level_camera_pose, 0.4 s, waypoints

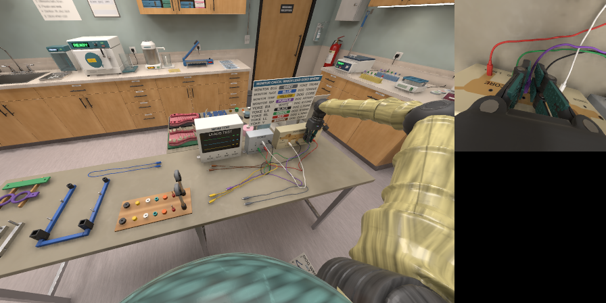R 541 616 815, 0 100 1, -97 1 -25, 11. Base. Head -16 42. Camera 1515, 0 67 74, 100 0 0
R635654454500600501403501475011 B500500500 E500500

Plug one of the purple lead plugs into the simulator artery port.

R636653453499600502403500476006 B500500501 E501500
